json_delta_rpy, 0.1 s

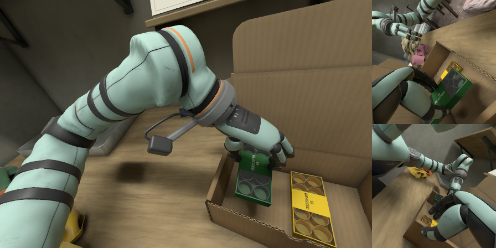R 435 -146 940, -21 25 -95, 4 97 25, 26, tips 12 20 105, 18 59 105, 3 59 105. L 497 66 909, 25 3 -97, -6 100 1, 40, tips 13 -14 105, 17 -65 105, 3 -67 106. Base. Head 31 12. Camera 316 46 1125, 66 50 -56, 46 -86 -23

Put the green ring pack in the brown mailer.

{"left": {"position": {"x": 1.6, "y": -4.8, "z": -15.5}, "rotation": {"roll": 0.1, "pitch": 0.0, "yaw": -0.2}, "grip": 0.31}}
